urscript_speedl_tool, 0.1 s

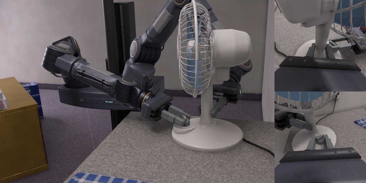R 117 377 857, 78 28 -56, -58 0 -82, 30. L 187 351 850, -61 41 -68, -74 0 67, 35. Camera 430, -2 31 95, 100 6 0

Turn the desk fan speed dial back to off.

speedl(in_tool([0.000, 0.003, 0.001, 0.63, -0.03, -0.19]), a=5) # right
rq_move(255) # right
speedl(in_tool([0.000, 0.000, 0.000, 0.00, 0.00, 0.00]), a=5) # left
rq_move(255) # left
